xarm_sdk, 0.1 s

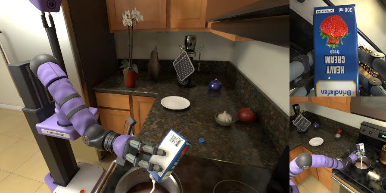R 733 -370 178, 98 -21 4, -18 -72 67, 49, tips 18 -33 146, 18 32 147, -18 33 146, -18 -32 146. Camera 776 -655 499, -26 87 -43, 96 27 -3
arm.set_servo_cartesian([732.7, -370.2, 177.8, 86.5, -48.1, 80.6])
arm.set_gripper_position(333)
arm.move_thumb(18.5, -33.4, 146.4)
arm.move_index(18.4, 32.0, 146.5)
arm.move_middle(-18.4, 33.0, 146.5)
arm.move_ring(-18.4, -31.9, 146.4)

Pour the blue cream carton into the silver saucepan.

arm.set_servo_cartesian([728.6, -378.8, 176.5, 83.7, -55.3, 83.1])
arm.set_gripper_position(236)
arm.move_thumb(18.5, -17.7, 142.5)
arm.move_index(18.4, 10.0, 140.6)
arm.move_middle(-18.4, 11.1, 140.6)
arm.move_ring(-18.4, -10.0, 140.5)
